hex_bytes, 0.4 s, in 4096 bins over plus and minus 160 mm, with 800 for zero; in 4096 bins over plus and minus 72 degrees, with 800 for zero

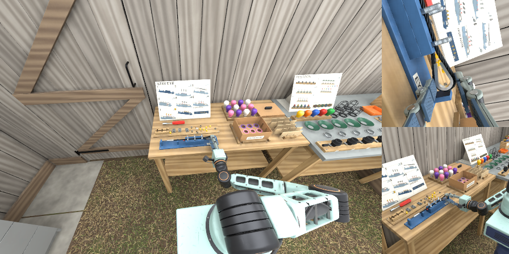R 143 677 520, -9 15 98, 1 -99 16, 36. Base. Camera 725, 0 73 69, 100 0 0

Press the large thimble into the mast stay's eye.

8227F877F800800800BDE800800800
